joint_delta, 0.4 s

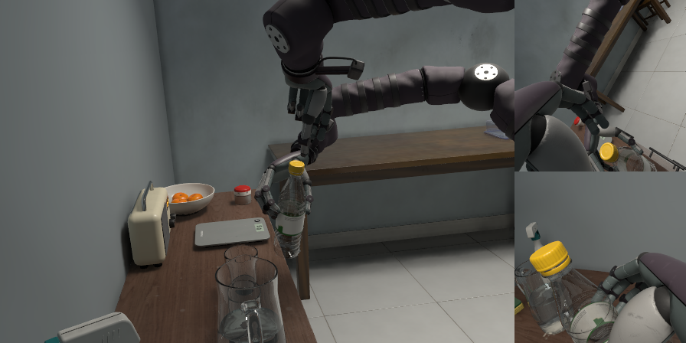R joints 14 47 37 69 16 62 -31, 626 0 1022, -49 53 -69, 65 75 12, 49, tips 16 9 140, 21 72 141, 4 74 141, -13 72 136, -28 68 120. L joints -15 7 12 94 13 51 -60, 545 41 1183, 23 -11 -97, -26 95 -17, 61, tips 15 -4 140, 24 -80 141, 6 -80 140, -9 -32 70, -23 -31 63. Torso joints 482. Camera 115 723 1358, 61 -74 -27, -78 -62 -6

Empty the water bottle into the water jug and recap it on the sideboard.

R500500500500500500500485t501533493i498481495m500489497r501496499l500501500 L501500500499500502500501t500500499i500499500m500500500r500500500l500500500
